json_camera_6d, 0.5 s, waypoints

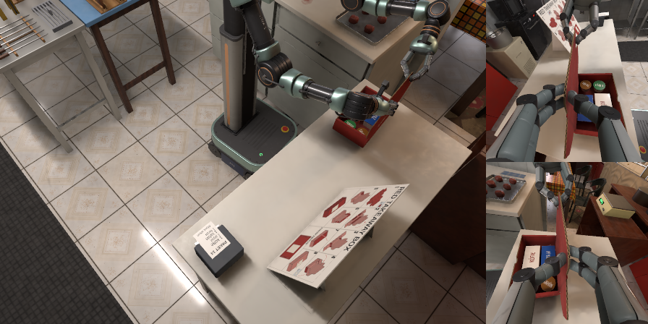R 493 -197 1201, 67 -14 73, 68 51 -52, 0, tips 0 -7 144, 12 7 146, -12 6 146. L 603 -308 1265, -37 92 11, -81 -38 45, 0, tips 0 7 144, 12 -7 146, -12 -6 146. Base. Camera 2024, 1 -49 -87
{"right": {"position": [0.493, -0.197, 1.201], "rotation": [0.303, -0.846, -0.438, 0.680, 0.514, -0.523], "gripper": 0.000, "thumb": [0.000, -0.007, 0.144], "index": [0.012, 0.007, 0.146], "middle": [-0.012, 0.006, 0.146]}, "left": {"position": [0.603, -0.308, 1.265], "rotation": [-0.458, -0.076, -0.886, -0.806, -0.384, 0.450], "gripper": 0.000, "thumb": [0.000, 0.007, 0.144], "index": [0.012, -0.007, 0.146], "middle": [-0.012, -0.006, 0.146]}, "base": [0.000, 0.000, 0.000]}

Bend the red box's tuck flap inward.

{"right": {"position": [0.474, -0.208, 1.217], "rotation": [-0.061, -0.990, -0.126, 0.742, 0.040, -0.670], "gripper": 0.000, "thumb": [0.000, 0.022, 0.124], "index": [0.012, -0.018, 0.132], "middle": [-0.012, -0.018, 0.132]}, "left": {"position": [0.582, -0.318, 1.280], "rotation": [-0.789, -0.253, -0.560, -0.484, -0.304, 0.820], "gripper": 0.001, "thumb": [0.000, -0.023, 0.124], "index": [0.012, 0.020, 0.131], "middle": [-0.012, 0.020, 0.131]}, "base": [0.000, 0.001, 0.000]}
